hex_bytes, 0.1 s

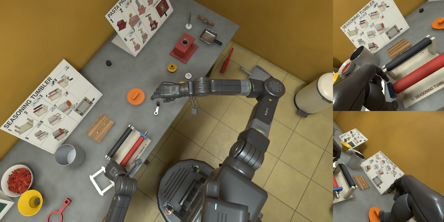R -40 983 351, -46 89 1, -89 -46 2, 31, tips 16 15 124, 15 79 125, 6 43 74, -10 40 66, -21 39 60. L -235 1125 50, 4 100 5, 82 0 -57, 33, tips 14 -14 124, 14 -81 125, 7 -43 68, -10 -42 59, -22 -40 54. Base. Camera 1225, -1 96 29, 100 1 0

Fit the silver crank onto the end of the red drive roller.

800800800800800800AE88008008008008008008008008008008008008008008007FE803804800800800AAF8037F37FF80180E7FF8007F8812800800800800800800800800800
